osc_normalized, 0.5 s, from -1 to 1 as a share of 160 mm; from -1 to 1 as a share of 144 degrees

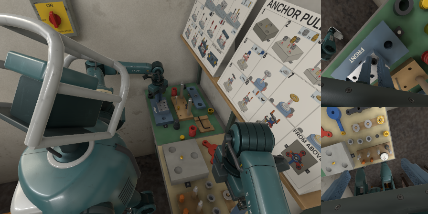R 383 -97 1122, 0 0 -100, 0 -100 0, 110. L 299 538 892, 0 0 -100, 82 57 0, 14. Base. Camera 202 -268 1605, 9 72 -69, 99 -16 -3

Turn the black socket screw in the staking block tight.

[0.000, 0.000, 0.000, 0.000, 0.000, 0.000, -1.00, 0.001, -0.005, -0.002, 0.000, 0.001, -0.027, 1.00, 0.000, 0.000, 0.000]
